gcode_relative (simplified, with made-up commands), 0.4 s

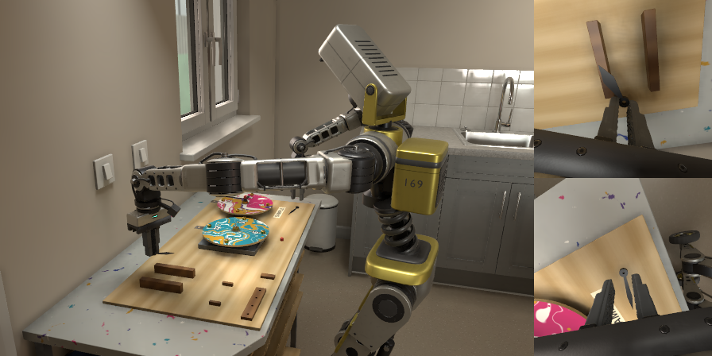R 426 -318 57, -1 0 -100, -100 1 1, 25. L 563 362 92, 0 0 -100, 17 99 0, 13. Base. Camera -228 1180 651, 45 -84 -30, -88 -47 1

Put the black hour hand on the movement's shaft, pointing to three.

T2 G91 G1 X-24.2 Y-88.6 Z9.5 A0.3 B0.5 C20.3 S0.0
